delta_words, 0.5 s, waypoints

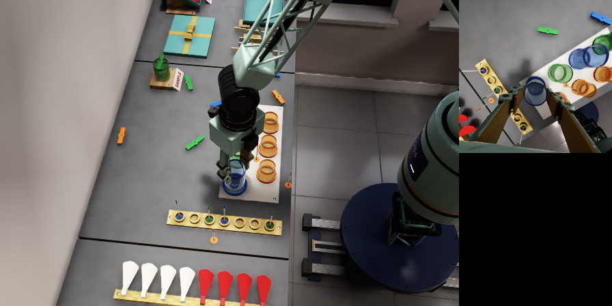R 21 1056 641, 0 100 0, 72 0 69, 61. Base. Camera 1979, 0 84 55, 100 0 0

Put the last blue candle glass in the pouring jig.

R right 1 down 14 near 1 tipaway 0 close 4 B500500500
